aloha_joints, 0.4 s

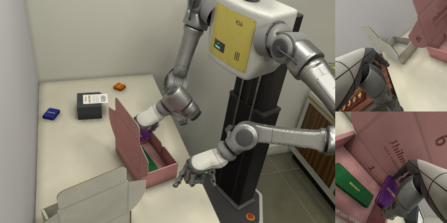R joints 21 -2 -54 100 -30 -112 43, 501 -18 123, -3 -41 -91, 100 -8 1, 52, tips 12 8 134, 16 105 136, 7 49 68, -11 46 60. L joints 9 76 -32 131 38 -47 41, 525 348 198, 8 -3 -100, -93 37 -9, 74, tips 9 10 133, 16 -113 134, 7 -47 80, -11 -43 71. Torso joints 837. Base. Camera 1082 924 1037, -48 -65 -58, -83 56 7
[0.160, 1.327, -0.564, 2.282, 0.661, -0.819, 0.711, 0.71, 0.009, 0.010, 0.133, 0.016, -0.113, 0.134, 0.007, -0.047, 0.080, -0.011, -0.043, 0.071, 0.368, -0.035, -0.940, 1.754, -0.531, -1.948, 0.753, 0.50, 0.012, 0.008, 0.134, 0.016, 0.105, 0.136, 0.007, 0.049, 0.068, -0.011, 0.046, 0.060, 0.837, 0.000, 0.000, 0.000]

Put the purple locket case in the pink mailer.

[0.160, 1.327, -0.564, 2.282, 0.661, -0.819, 0.711, 0.71, 0.008, 0.010, 0.133, 0.016, -0.113, 0.134, 0.007, -0.047, 0.079, -0.011, -0.044, 0.071, 0.343, -0.005, -0.992, 1.680, -0.505, -1.872, 0.852, 0.36, 0.012, 0.025, 0.133, 0.016, 0.092, 0.138, 0.007, 0.048, 0.068, -0.011, 0.046, 0.060, 0.837, 0.000, 0.000, 0.000]
